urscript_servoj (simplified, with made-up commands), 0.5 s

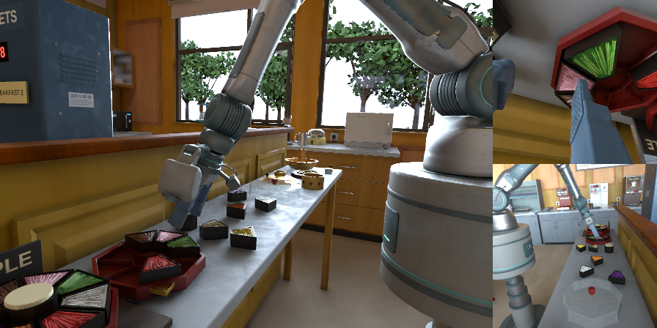R joints -21 45 112 68 -5 -50, 604 200 84, 42 8 -91, -5 100 7, 68. Torso joints 255. Base. Camera 264 743 309, 32 -93 -15, -94 -33 3
servoj([-0.3656, 0.7882, 1.9473, 1.1865, -0.0792, -0.8717])
rq_move(64)
set_torso([0.255])
set_base([0.000, 0.000, 0.0000])

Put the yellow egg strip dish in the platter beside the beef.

servoj([-0.4110, 0.7620, 2.0341, 1.4346, -0.2567, -0.7470])
set_base([0.000, 0.000, 0.0003])
